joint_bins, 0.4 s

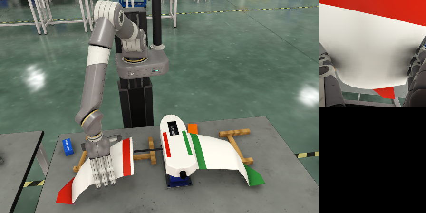R joints 21 50 -6 97 3 40 -48, 573 -234 133, 1 6 -100, 100 1 1, 152, tips 0 -103 170, 30 100 172, 0 99 173, -30 100 173. Torso joints 895. Base. Camera 1331 -142 981, -79 17 -59, 23 97 -2

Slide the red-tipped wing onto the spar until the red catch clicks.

124 126 128 131 129 126 132 255 128 128 128 128 128 128 128 128 128 128 128 128 128 128 128 128
